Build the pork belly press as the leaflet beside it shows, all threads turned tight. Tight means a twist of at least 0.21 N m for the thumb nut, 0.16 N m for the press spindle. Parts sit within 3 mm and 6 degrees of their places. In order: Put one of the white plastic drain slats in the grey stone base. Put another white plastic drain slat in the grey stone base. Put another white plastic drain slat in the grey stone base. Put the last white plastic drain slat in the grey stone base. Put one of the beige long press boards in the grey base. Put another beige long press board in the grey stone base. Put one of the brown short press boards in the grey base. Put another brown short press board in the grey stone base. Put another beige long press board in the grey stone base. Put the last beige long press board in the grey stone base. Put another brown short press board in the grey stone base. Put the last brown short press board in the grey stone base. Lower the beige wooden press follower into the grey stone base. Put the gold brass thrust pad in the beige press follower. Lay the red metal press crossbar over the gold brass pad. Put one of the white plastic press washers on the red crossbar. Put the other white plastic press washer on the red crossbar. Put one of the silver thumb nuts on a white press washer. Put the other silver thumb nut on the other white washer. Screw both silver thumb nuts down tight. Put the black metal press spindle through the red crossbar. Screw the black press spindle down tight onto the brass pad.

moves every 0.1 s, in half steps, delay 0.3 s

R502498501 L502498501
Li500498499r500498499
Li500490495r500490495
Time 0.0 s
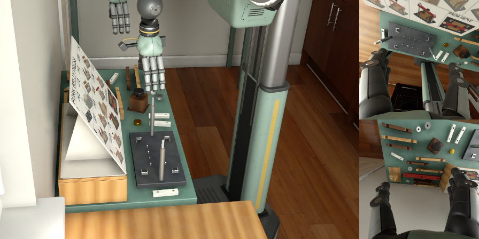C533 R453687699501600501534500406126t500425645i523574647m500574647r477574647e462589768 L485692607500600500467500594126t500576645i523426647m500426647r477426647e535595558

Li500486493r500486493
Li500480489r500480489
Li500485491r500485491
Li500487491r500487491
Li500491493r500491493
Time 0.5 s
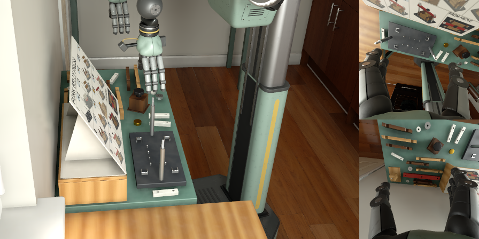C533 R453687699501600501534500406126t500425645i523574647m500574647r477574647e462589768 L485692607500600500467500594126t500576645i523412640m500426647r477412640e535595558

hold
Li500497497r500497497
R504504502 L504504502
R504516502e499518497 L504516502i500499499r500499499e497518501
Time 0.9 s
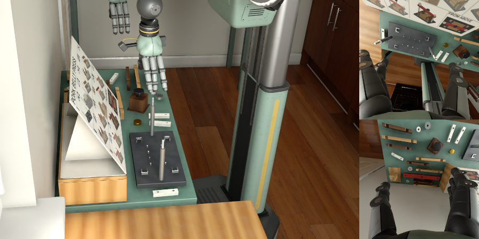C533 R453687699501600501534500406126t500425645i523574647m500574647r477574647e462589768 L485692607500600500467500594126t500576645i523399630m500426647r477399630e535595558

R502530501e499534497 L502530501i500497497r500497497e497534501
R502542501e497544497 L502542501e497544501
R502550501e495548496 L500550500e496548500
R502550501e495548496 L502550501e496548500
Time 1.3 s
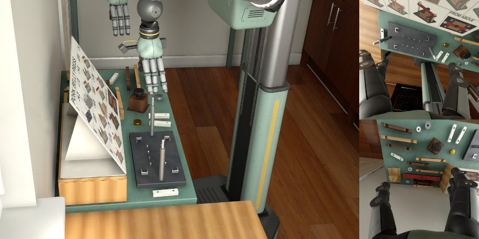C533 R453691700501600501534500406126t500425645i523574647m500574647r477574647e462593768 L486696607500600500467500594126t500576645i523400631m500426647r477400631e534598558

R502540501e499542497 L502540501e497542501
R503536499e499540497 L504536502e499540502
R503538499e499542497 L504540502e497542501
R502540501e499544497 L502540501e497544501
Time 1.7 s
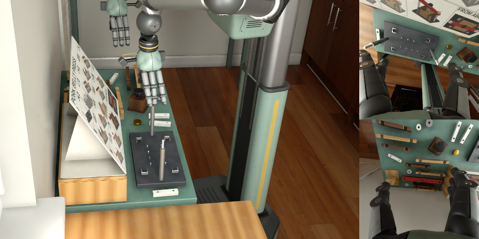C533 R453702699501600501534500406126t500425645i523574647m500574647r477574647e462603768 L485706607500600501467500594126t500576645i523400631m500426647r477400631e534608558

R502536501e501542498 L500536500e499542502
R502528501e503536499 L502528501e502536501
R502514501e501522498
L504500502
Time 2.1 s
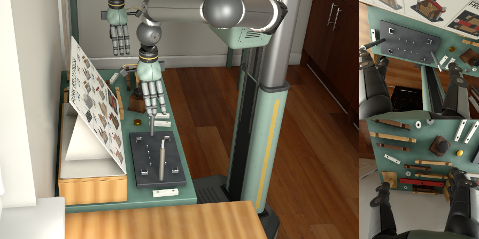C533 R453711699501600501534500406126t500425645i523574647m500574647r477574647e462612768 L485715607500600500467500594126t500576645i523400631m500426647r477400631e534617558

hold
hold
hold
L500486500
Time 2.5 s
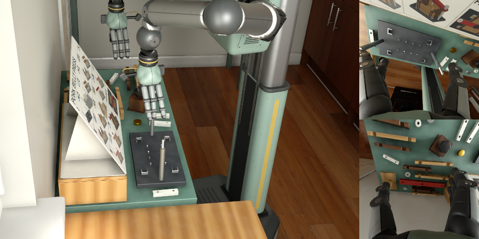C533 R453713699501600501534500406126t500425645i523574647m500574647r477574647e462615768 L486717607500600500467500594126t500576645i523400631m500426647r477400631e535620558

L502472501
R504498502 L505480509
L507498518t500498500i500498498m500502500r500498498
L509520534t500495500m500505500
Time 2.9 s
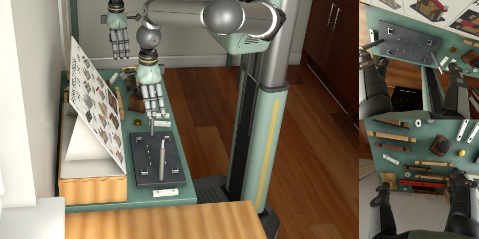C533 R452713699501600501534500406126t500425645i523574647m500574647r477574647e462615768 L485714607500600500467500594126t500576645i523400631m500426647r477400631e535618558

L511536551500498500500t500492500m500508500
L512546567497482501500t500490500m500510500
L514552578494462499500t500490500m500511500
L517556586491444500500t500491500m500511500e411526568
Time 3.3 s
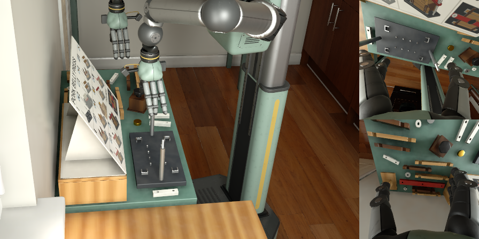C533 R453713699501600501534500406126t500425645i523574647m500574647r477574647e462615768 L487718614500600500467500594122t500571645i523400632m500431647r477400632e530620560

L517552586488434503500t500493500m500504500e410528581
L517550586488430503500t500494500m500504500e414520596
L517550586489428506500t500497500m500501500e422514608
L518550584488428508500t500497501i500498498m500515501r500498498e429528611
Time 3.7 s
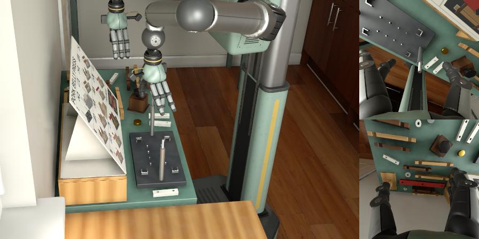C533 R453713699501600501534500406126t500425645i523574647m500574647r477574647e462615768 L490730632501600494434506575099t500560646i523400632m500443647r477400632e512625575

L518548584488428508500t500503499i500497497m500501500r500497497e440530618
L518546584489430510500t500500499m500501499e452528619
L516546579489436510500t500498499m500500499e464540613
L512550562492452508500t500486501i500499499m500520499r500499499
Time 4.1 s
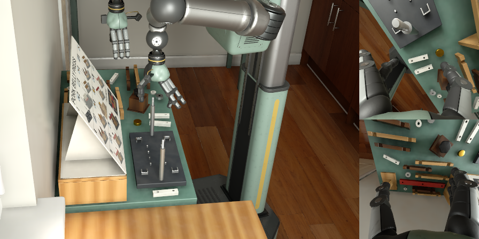C533 R453713700501600501534500406126t500425645i523574647m500574647r477574647e462615768 L494741650503599485405507529089t500557646i523401632m500451648r477401632e496630600

L509552539496472505500t500497500i500496496m500498500r500496496
L508544517498488504500i500496496m500494500r500496496
L505532504i500496496r500496496
L503516497
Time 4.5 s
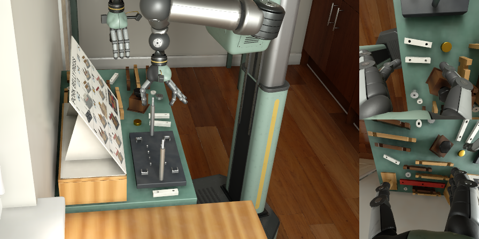C533 R453713700501600500534500406126t500425645i523574647m500574647r477574647e462615768 L496752664504598479400503493075t500551646i523402633m500458647r477402633e490640619

L501504498
hold
hold
Li500496496r500496496
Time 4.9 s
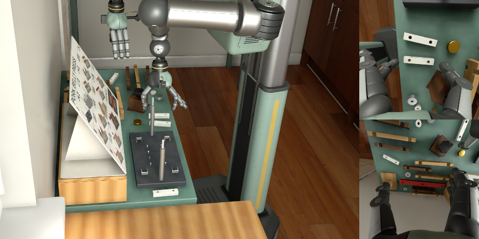C533 R453713700501600501534500406126t500425645i523574647m500574647r477574647e462615768 L496756665504598479400502491089t500554645i523402633m500448647r477402633e490644621

Lr500494494
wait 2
L503498499i500496496r500496496
L505498498
hold
L503498499
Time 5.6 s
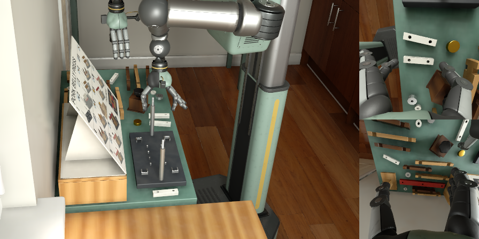C533 R453713700501600501534500406126t500425645i523574647m500574647r477574647e462615768 L496756665503598479400502491089t500554645i523402633m500447647r477401632e490644621

Li500496496
Lr500496496
L504508500
L506522501
L505530502t500497500i500495495m500503500
L504530500t500495500m500505500
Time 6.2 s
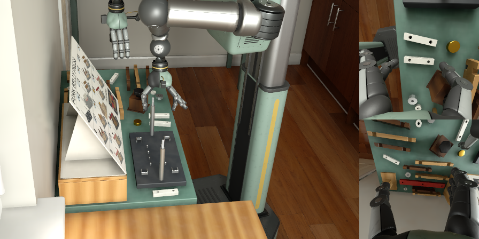C533 R453713700501600501534500406126t500425645i523574647m500574647r477574647e462615768 L497756665503598479400502491089t500554645i523403634m500447647r477402633e490644621

L503520499
L503508499m500505500
Lm500505500
Lt500498500
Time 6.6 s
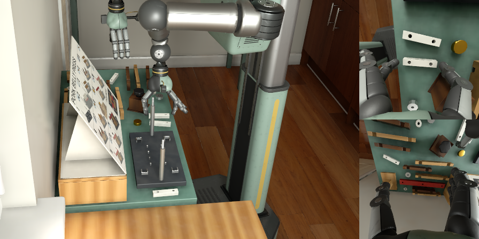C533 R453713700501600501534500406126t500425645i523574647m500574647r477574647e462615768 L497763665504598479400502491083t500552645i523403634m500450647r477402633e489649622

Lt500497500m500503500
Lt500499500m500504500r500496496
Lt500494500i500497498m500512499r500498498
Lt500488500i500501501m500520498r500501501
Lt500486499i500504503m500520497r500504503
L503490499t500484499i500507505m500521497r500505504
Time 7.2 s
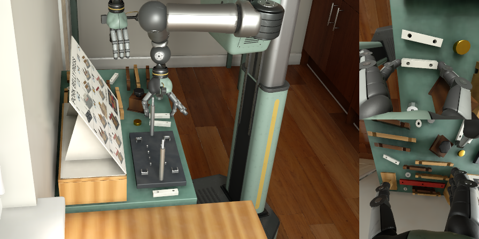C533 R453713700501600501534500406126t500425645i523574647m500574647r477574647e462615768 L497763665503598479400502491077t500550645i523402633m500455647r477402633e489649622

L503472499t500484499i500507505m500521497r500505504
L503448499i500507504r500505504
L502426501t500485499i500507504
L501410498t500486499i500507504m500520498e509416489
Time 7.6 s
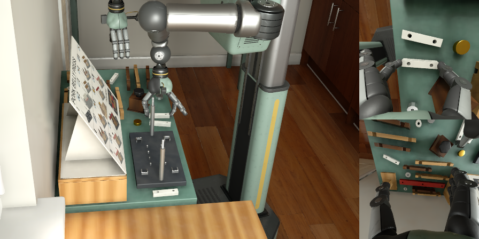C533 R453713700501600501534500406126t500425645i523574647m500574647r477574647e462615768 L497762665503598479400502491074t500549645i523407637m500457646r477406637e490647622

L501398498i500507504e518396495
L501392492501500498500t500487499i500507504m500519498e529388489
L503394479t500486499m500520497e537392475
L502404460m500521497e540414454
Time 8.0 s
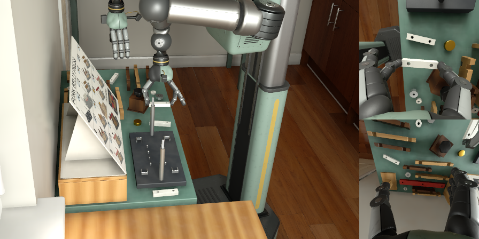C533 R453713700501600501534500406126t500425645i523574647m500574647r477574647e462615768 L497745665503598479400501492074t500549645i523415641m500457646r477412641e492630619

L504426441500498500500e540442434
L502448420e542462420
L503464403499498497500e545474408
L505476395499498497500e548482405
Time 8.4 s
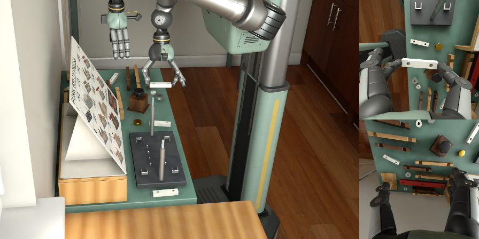C533 R453713700501600500534500406126t500425645i523574647m500574647r477574647e462615768 L497723659503598480400502492074t500548645i523420645m500456647r477412641e501610610

L504484392500498500500e554488408
L504492391500496500500t500485499m500523497e558496412
L504496391
L504502391498498499500
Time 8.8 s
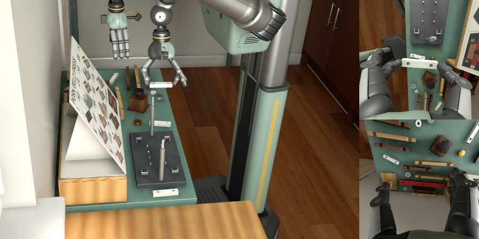C533 R453713699501600501534500406126t500425645i523574647m500574647r477574647e462615768 L497716637505598480401503490074t500548645i523420645m500456647r477412641e512606589

L504506391
L504514392498498499500
L504520397497496501500e555522443
L504536406e542528453
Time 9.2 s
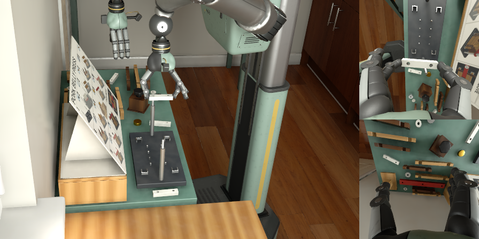C533 R453713699501600501534500406126t500425645i523574647m500574647r477574647e462615768 L497716613505598480401503488074t500548645i523421645m500456647r477412641e526608570

L503558423498498499500e524550456
L504582445498498499500
L504598465
L503598484e478578486
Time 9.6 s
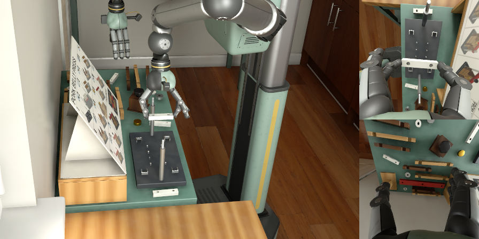C533 R453713699501600501534500406126t500425645i523574647m500574647r477574647e462615768 L497722592505598480401503486074t500548645i523421645m500456647r477412641e536616559

L502586496e477574492
L502568501e482560496
L504544502e490544498
L504524502
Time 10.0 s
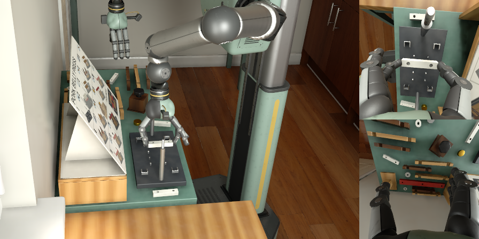C533 R453713699501600501534500406126t500425645i523574647m500574647r477574647e462615768 L498743585506598480401503485074t500548645i523421645m500456647r477412641e532631556

hold
hold
hold
hold
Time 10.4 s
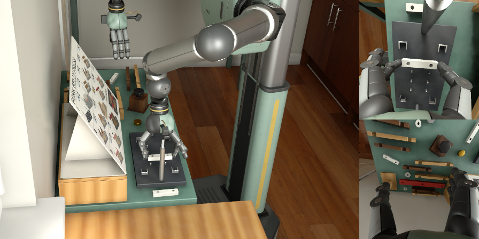C533 R453713699501600501534500406126t500425645i523574647m500574647r477574647e462615768 L498752585506598480401503485074t500548645i523421645m500456647r477412641e531637555

hold
hold
hold
L501498503
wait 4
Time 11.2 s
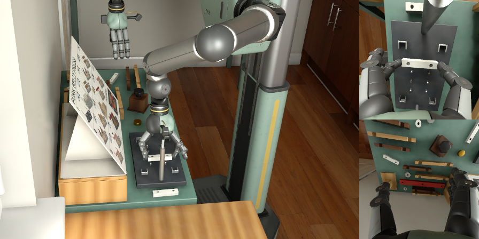C533 R453713699501600501534500406126t500425645i523574647m500574647r477574647e462615768 L498752585506598480401503485074t500548645i523421645m500456647r477412641e531637555

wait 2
L499500502
L497504503
L497508503
L497508503502500501500
L499506502
L499504502
Le502516496
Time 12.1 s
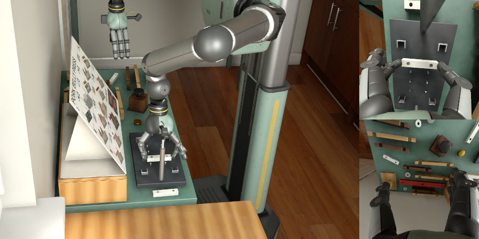C533 R453713699501600501534500406126t500425645i523574647m500574647r477574647e462615768 L497754586506598480401503485074t500548645i523421645m500456647r477412641e530638556

L502504501501500498500
L502508501e502522496
L502508501e497518501
L502508501
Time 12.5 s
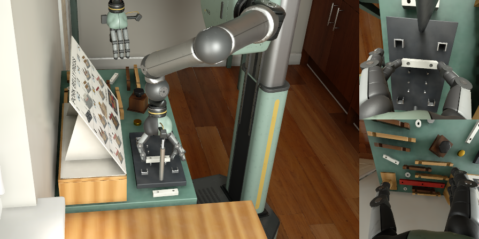C533 R453713699501600501534500406126t500425645i523574647m500574647r477574647e462615768 L496755586506598481401503485074t500548645i523421645m500456647r477412641e530641555

L502508501
L502508501
L502506501
L502504501
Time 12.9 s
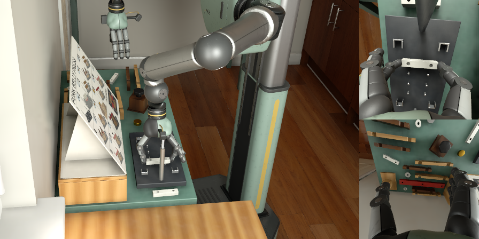C533 R453713699501600501534500406126t500425645i523574647m500574647r477574647e462615768 L496757586506598481401504485074t500548645i523421645m500456647r477412641e530643555

L502502501
hold
hold
Lt500491500m500514499r500499500
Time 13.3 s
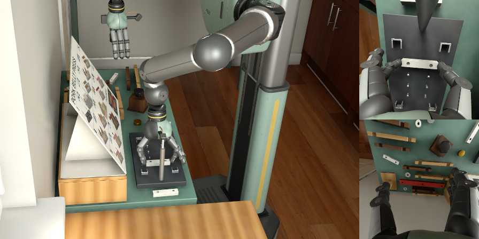C533 R453713699501600501534500406126t500425645i523574647m500574647r477574647e462615768 L496758586506598481401503485074t500548645i523421645m500456647r477412641e530644555

Lt500499500m500502500
Lt500501500m500499500
hold
Lt500501500
Lt500501500m500499500
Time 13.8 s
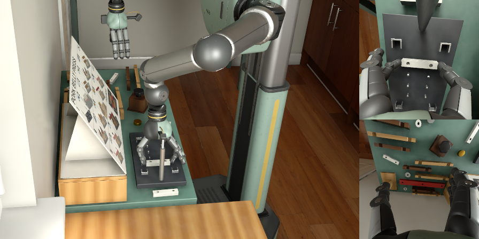C533 R453713699501600501534500406126t500425645i523574647m500574647r477574647e462615768 L496758586506598481401503485078t500549645i523421645m500454647r477412641e530644555

Lt500505500m500497500
Lm500496500
Lt500505500m500497500
Lt500505500m500499500
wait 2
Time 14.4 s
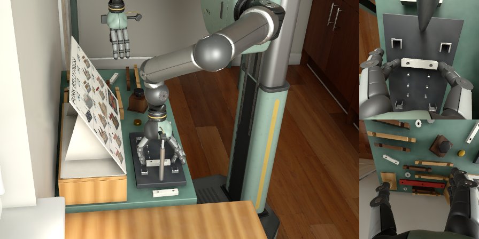C533 R453713699501600501534500406126t500425645i523574647m500574647r477574647e462615768 L496758586506598481401503485084t500552645i523421645m500451647r477412640e530644555

hold
L502486501
L504472502
L509472504t500500501i500490495m500497500r500494496
L520480509t500498500i500486492r500490493
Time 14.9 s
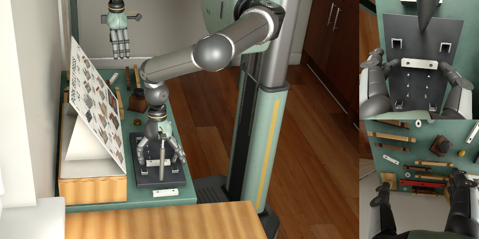C533 R453713699501600501534500406126t500425645i523574647m500574647r477574647e462615768 L496757586506598481401503485087t500555645i523421645m500451647r477412640e530644555

L539482515i500488492m500498500r500490492
L555480520i500487490r500493494
L564474524i500489491r500496496e519486491
L563470525r500494495
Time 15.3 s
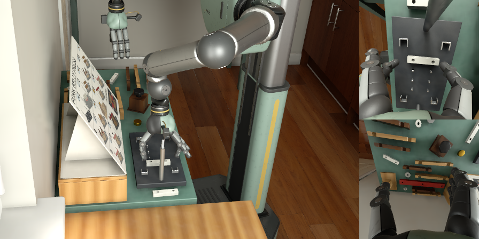C533 R453713699501600501534500406126t500425645i523574647m500574647r477574647e462615768 L501753587506598481401503485088t500555645i523409639m500448647r477404635e533641553

L548474519i500494494
L531484514r500494495
L515492506i500496496
Li500496496
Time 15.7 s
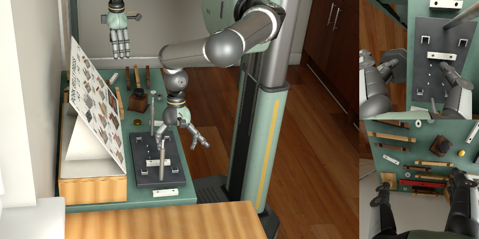C533 R453713699501600501534500406126t500425645i523574647m500574647r477574647e462615768 L513747592506598481401503485088t500554645i523401632m500448647r477401632e537638551

Li500496496
hold
B500501500
B498508502
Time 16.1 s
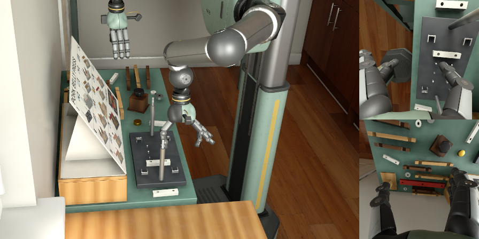C533 R453713699501600501534500406126t500425645i523574647m500574647r477574647e462615768 L515746593506598481401503485087t500554645i523401633m500448647r477398630e538638551

Li500496496 B495521506
B493536510
B490548513
B488554514
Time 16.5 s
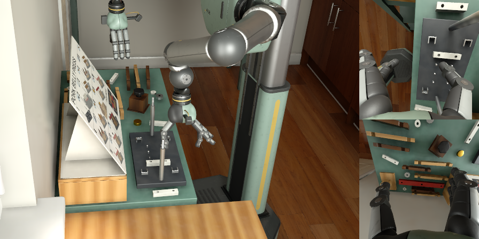C533 R454713697501600500535500406126t500425645i523574647m500574647r477574647e464615764 L517746590507598480401504484087t500554645i523402633m500448647r477398629e541638547

Li500496496 B488555515
B489552514
B490544512
B493533509
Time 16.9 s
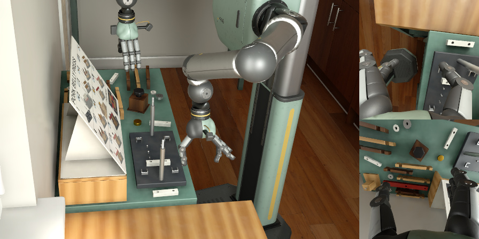C533 R467712669500600501539501408126t500425645i523574647m500574647r477574647e473615739 L535746566507598481402503480087t500554645i523402633m500448647r477398629e560638526

Li500496496 B497518506
hold
hold
hold
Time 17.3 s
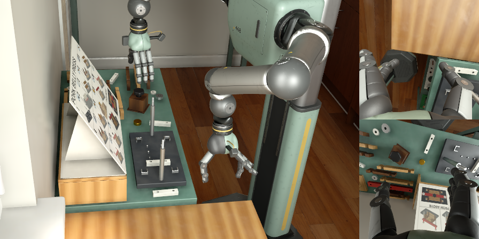C533 R476712653500600501541501409126t500425645i523574647m500574647r477574647e480615723 L547746552508598482403503477087t500554645i523402633m500448647r477398629e572638513

Li500496496
hold
hold
hold
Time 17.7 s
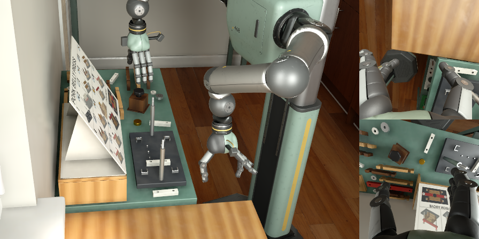C533 R475713655501600500541500409126t500425645i523574647m500574647r477574647e479615723 L545746554508598481403504477087t500554645i523402634m500448647r477398629e572638513

Li500496496
hold
hold
L502484501
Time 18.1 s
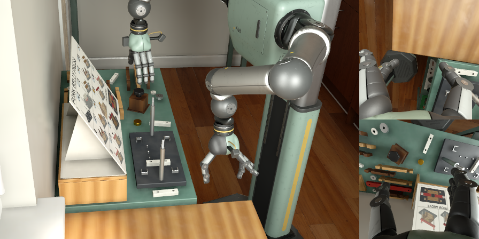C533 R476713654501600501541500409126t500425645i523574647m500574647r477574647e479615723 L546746553508598481403504477087t500554645i523403634m500448647r477398629e572638513

L502472501i500496497
L496478503
L486490501t500501500m500499500
L468506501i500496496
